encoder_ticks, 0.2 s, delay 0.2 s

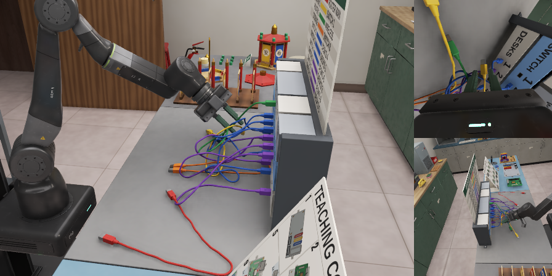R joints -26 25 97 -61 27 -46, 640 149 84, 74 -8 -67, 60 54 60, 24. Torso joints 253. Base. Camera 699 -854 591, -13 87 -48, 99 14 0
1753,2337,3155,1359,2354,1522,24,253,0,0,2048

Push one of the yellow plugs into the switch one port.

1770,2363,3151,1315,2328,1556,14,253,0,0,2048
